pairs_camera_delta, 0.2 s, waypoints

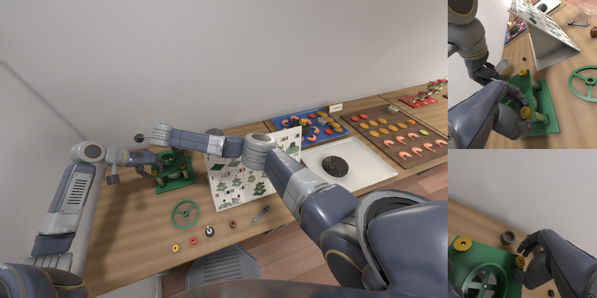R -214 -4 707, 0 62 79, -4 -79 62, 32, tips 15 23 124, 24 70 126, 6 70 125, -10 40 59, -22 40 54. L -292 97 627, 0 62 79, -81 45 -36, 28, tips 15 -24 124, 24 -66 125, 5 -66 125, -10 -42 56, -22 -42 51. Base. Camera 691, 0 -62 -79

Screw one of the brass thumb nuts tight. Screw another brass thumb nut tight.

R: position x=+1 y=+0 z=-1 rotation rx=+0.0 ry=-14.1 rz=-18.1 grip=-1 thumb thumb_x=+0 thumb_y=+2 thumb_z=+0 index index_x=+0 index_y=-1 index_z=+0 middle middle_x=+0 middle_y=+0 middle_z=+0 ring ring_x=+0 ring_y=+0 ring_z=+3 little little_x=+1 little_y=-1 little_z=+5 | L: position x=+0 y=+0 z=-1 rotation rx=+0.0 ry=-13.8 rz=-17.7 grip=+2 thumb thumb_x=+0 thumb_y=+0 thumb_z=+0 index index_x=+0 index_y=-2 index_z=+0 middle middle_x=+1 middle_y=-3 middle_z=+0 ring ring_x=+0 ring_y=+1 ring_z=+4 little little_x=+0 little_y=+2 little_z=+4 | base forward=+0 left=+0 turn_left=+0.0
